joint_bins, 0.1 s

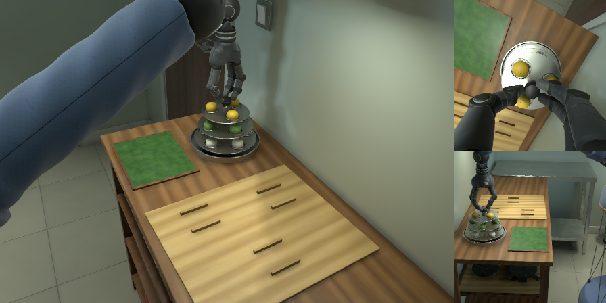R joints 116 6 -119 61 -81 34 139, 952 -19 181, 0 -1 -100, 100 2 0, 23, tips 0 -22 177, 15 21 179, -15 26 178. Torso joints 576. Base. Camera 160 -738 710, 62 54 -57, 68 -74 3

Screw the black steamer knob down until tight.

130 128 124 130 132 131 92 50 128 127 128 128 129 128 128 129 128 128 128 128 128
